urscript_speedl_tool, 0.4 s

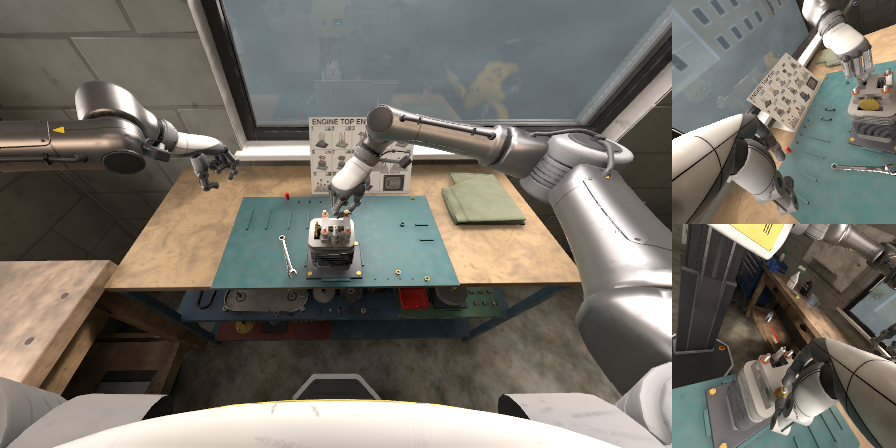R 30 459 422, -4 100 -2, -78 -4 -63, 8, tips 17 33 122, 18 69 123, 7 46 77, -11 43 68. L -287 372 447, 0 100 0, -58 0 -81, 13, tips 16 -30 123, 18 -72 124, 7 -47 80, -11 -44 71. Base. Head 0 50. Camera 668, 0 77 64, 100 0 0

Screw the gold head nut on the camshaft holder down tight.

speedl(in_tool([0.002, 0.002, -0.001, 0.00, 0.00, -0.02]), a=5) # right
rq_move(232) # right
set_thumb([0.000, 0.000, 0.000]) # right
set_index([0.000, 0.002, 0.002]) # right
set_middle([0.000, 0.002, 0.003]) # right
set_ring([0.000, 0.000, 0.002]) # right
speedl(in_tool([0.002, 0.002, -0.001, 0.00, 0.00, 0.00]), a=5) # left
rq_move(223) # left
set_thumb([0.000, 0.000, 0.000]) # left
set_index([0.000, 0.000, 0.000]) # left
set_middle([0.000, 0.000, 0.000]) # left
set_ring([0.000, 0.000, 0.000]) # left
set_base([0.000, 0.000, 0.000])
set_head([0.00, 0.00])
